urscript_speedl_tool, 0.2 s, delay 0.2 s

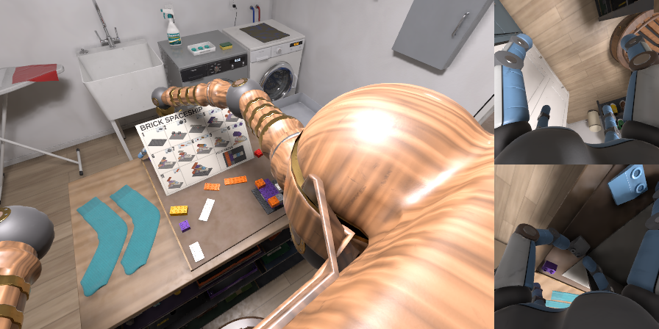R -345 779 771, -7 100 -4, 42 0 -91, 41, tips 0 -30 163, 145 0 157, 0 30 163, -146 0 158. L -702 597 -109, 0 100 0, 65 0 76, 195, tips 0 110 179, 110 0 179, 0 -110 179, -110 0 179. Base. Head -50 48. Camera 1664, 0 75 66, 100 0 0

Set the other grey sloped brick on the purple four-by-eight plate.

speedl(in_tool([0.000, 0.000, 0.000, 0.00, 0.00, 0.00]), a=5) # right
rq_move(226) # right
set_thumb([0.000, 0.047, 0.000]) # right
set_index([0.000, 0.000, 0.000]) # right
set_middle([0.000, -0.046, 0.000]) # right
set_ring([0.000, 0.000, 0.000]) # right
speedl(in_tool([0.000, 0.000, 0.000, 0.00, 0.00, 0.00]), a=5) # left
rq_move(0) # left
set_thumb([0.000, 0.000, 0.000]) # left
set_index([0.000, 0.000, 0.000]) # left
set_middle([0.000, 0.000, 0.000]) # left
set_ring([0.000, 0.000, 0.000]) # left
set_base([0.000, 0.000, 0.00])
set_head([0.00, 0.00])
